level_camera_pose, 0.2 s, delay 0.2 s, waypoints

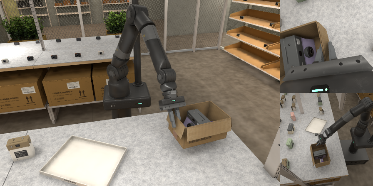R 147 573 721, 16 81 -57, -95 -2 -30, 16. Camera 718, -1 49 87, 100 3 0
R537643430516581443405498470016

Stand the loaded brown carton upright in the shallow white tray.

R510642428510581442402500482011
